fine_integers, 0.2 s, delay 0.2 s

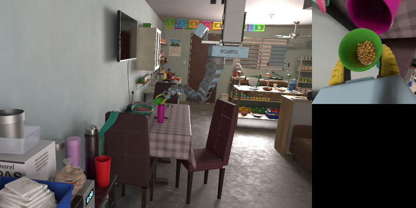R 637 -324 1072, 74 34 -58, -67 47 -57, 67. Base. Camera 378 2234 1629, 11 -97 -22, -99 -12 5
63671,-32383,107204,-12548,18075,-1941,6729,0,0,0

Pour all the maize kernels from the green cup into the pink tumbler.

63545,-33041,107693,-11197,17550,-1737,4574,-4,-13,-5
